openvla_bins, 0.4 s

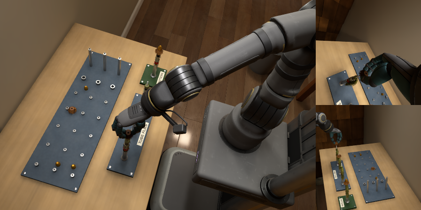R -77 71 683, -16 52 84, -97 7 -23, 13, tips 13 25 104, 20 51 105, 6 50 105. Base. Camera 802, 16 -52 -84

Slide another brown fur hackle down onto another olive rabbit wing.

127 132 135 128 128 128 1 128 128 128 128 128 128 128 128 128 128 128 128
